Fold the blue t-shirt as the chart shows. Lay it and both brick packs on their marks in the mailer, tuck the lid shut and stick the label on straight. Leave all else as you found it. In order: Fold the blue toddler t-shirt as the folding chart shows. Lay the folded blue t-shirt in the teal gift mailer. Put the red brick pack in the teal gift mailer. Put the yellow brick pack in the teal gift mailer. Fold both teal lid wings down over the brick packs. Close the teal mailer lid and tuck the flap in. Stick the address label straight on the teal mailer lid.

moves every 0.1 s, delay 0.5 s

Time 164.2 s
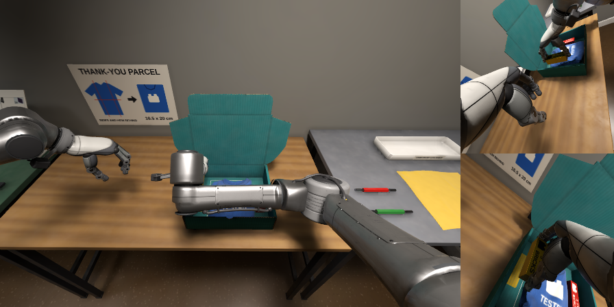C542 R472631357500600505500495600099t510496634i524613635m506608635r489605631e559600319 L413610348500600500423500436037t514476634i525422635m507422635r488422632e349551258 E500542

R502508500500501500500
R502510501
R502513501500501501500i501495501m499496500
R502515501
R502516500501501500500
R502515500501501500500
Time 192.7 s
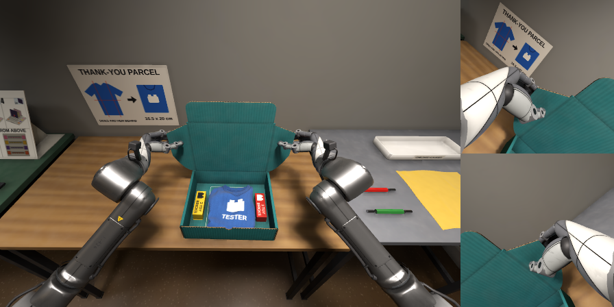C542 R545598374420529553555500583021t515532634i525569635m506569635r489570631e609631261 L456599375576529558561500420021t515468634i525431635m507431636r489430631e395632261 E500542

R507500499501493503500 L497500499501504497500
R505500499501495502500 L497499499501503498500
R504499499501497501500 L497499499501502499500
R503499499501498501500
R501499499500499500500
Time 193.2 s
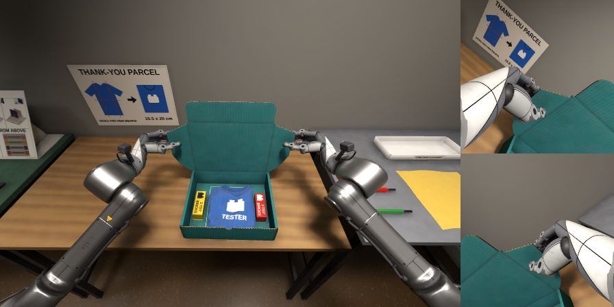C542 R549598374412523540542500591021t515532634i525569635m506569635r489570631e621623258 L454599374582523552553500415021t515468634i525431635m507431636r489430631e389630258 E500542

hold
hold
hold
hold
hold
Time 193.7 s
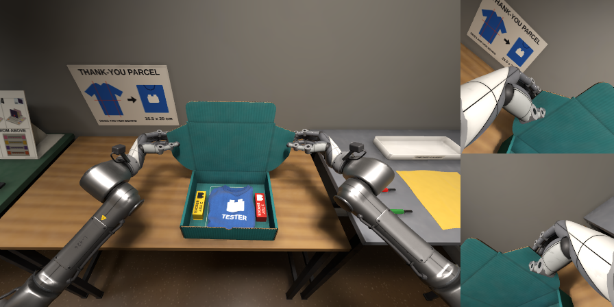C542 R551598374409520535536500593021t515532634i525569635m506569635r489570631e626619258 L453599374585521549550500413021t515468634i525431635m507431636r489430631e387629258 E500542

R499499499
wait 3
R499498499500499499500r500499500 L500499499500501501500
Rt500501500i500499500m500499501 L499499499499503502500t500499500m500501500r500501500
R499498500499498497500t500503499i500498499m500500501 L499498500499504502500i500501500
R499499501498497496500t500501500i500499500 L498498501498505503500r500501500
R499499501498496495500t500502500i500499500m500499500r500499500e515477511 L498498501498506505500t500499500r500501500
R499498501499496495500t500504499i500498500m500498499r500498500 L498498501498506506500t500499500i500501500m500501500r500501500
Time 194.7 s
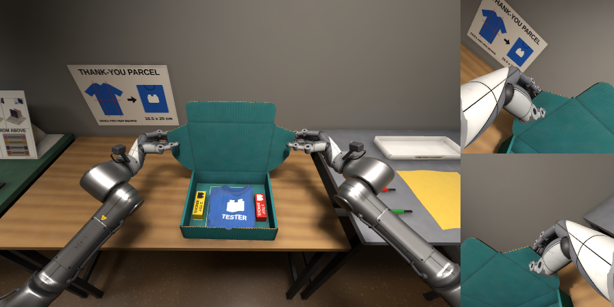C542 R551598374409521535536500593021t515532634i525569635m506569635r489570631e626618258 L453599374585521549550500413021t515468634i525431635m507431636r489430631e387628258 E500542

R500497501499496494500t500499500i500501500m500499499 L498498501498506506500t500496499i499502499m500502499r500501500
R500497502498496494500t500503499i500498499m500498499 L498498500497506505500t500499500i500501500m500502500r500501500
R499498502498496494500t500498501i500500501m500499500 L498497501498507505500t500497500i500501500m500501500r500501500
R499498501499496494500t499500500i500499500m500501500r500499500 L498498501498507506500t500496499i500502500m500501500r500502500
R499498501499496494500t500504499i500497499m500499500 L497498501498507506500t500499500i500501500
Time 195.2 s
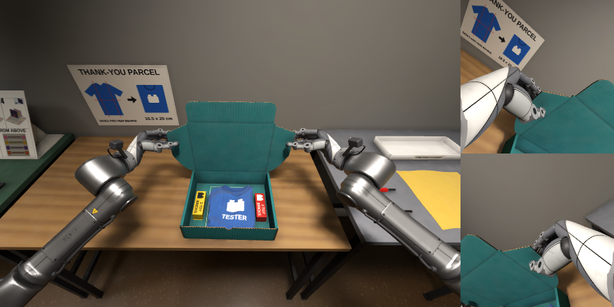C542 R550598374409528530531500595018t516534634i525568635m506569636r489569631e632610262 L453599375587528540542500409019t516467634i525432635m507432635r489431631e377618262 E500542

R500498501498496494500t500501501i500499500m500499501r500499500 L498498500498507506500t500498500i500501500m500502500
R500498501498496495500t500501500i500499500m500499500 L498498500498506505500t500502501m500501500
R500498501499497495500t499497501i500501501 L498497500499505504500t500499500i500501500r500501500e489474509
R500498501500498496500t500499500m500499500r500499500 L498498500500503504500t500501500
R500498500500498498500 L499498500500502503500
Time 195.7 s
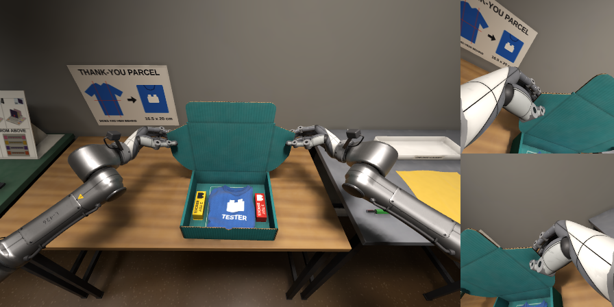C542 R550598375410538522524500597016t516535634i525566635m506567635r489567631e638598268 L452599375588539528530500405013t516463634i525434635m507434635r489433631e366603267 E500542

R499498499500499499500t500501500i500499500
hold
hold
hold
Ri500499500r500498500 Li500499500r500501500
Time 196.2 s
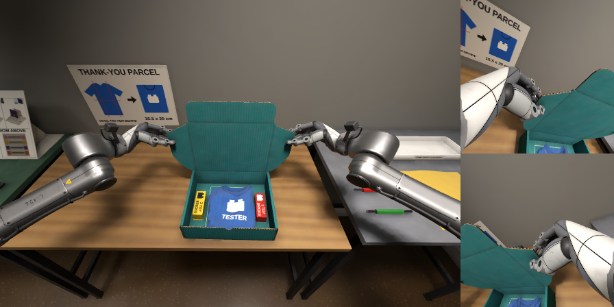C542 R550598376413546516518500598014t516535634i525566636m506566635r489566631e641589271 L451598375586546519522500402012t516463634i525435635m507435635r489434631e361592270 E500542

Rt500507498i499496499m500498499 Lt501492498i499503499m500502499
Rt500501500i500499500m500499500r500500501 Lt500499500i500501500m500501500
Rt500505499i500497499m500498500r500500501 Lt500495499i500502500m500501500
Rt501511497i499493498m500497499 Lt501486495i499507497m500504498
Rt499500500i500499500m500499500r500499500 Lt500502501i500500501m500500501
Rt500505498i500497499m500498499r500495499 Lt499504501i500498500m500499500r500503500
Rt501513495i499492497m500496499r500494499 Lt500493497i500505498m500502499r500505500
